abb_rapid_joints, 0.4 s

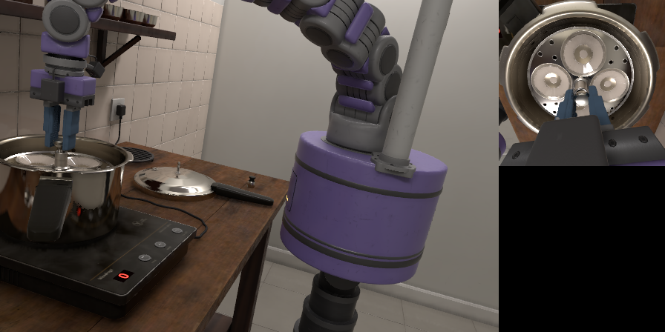R joints -55 20 18 10 -17 25 -67, 587 329 229, 0 0 -100, 100 8 0, 23. Torso joints 212. Base. Camera 137 1018 450, 13 -96 -26, -97 -18 17
MoveAbsJ [-54.8,20.2,17.8,10.1,-17.0,24.8,-67.2], vmax, fine, tool0;
g_MoveTo 22.6;
Set_torso [212.3];
Set_base [0.0,0.0,0.0];

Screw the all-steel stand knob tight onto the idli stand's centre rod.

MoveAbsJ [-64.7,21.0,23.8,7.4,-19.9,26.5,-21.6], vmax, fine, tool0;
g_MoveTo 0.3;
Set_torso [211.2];
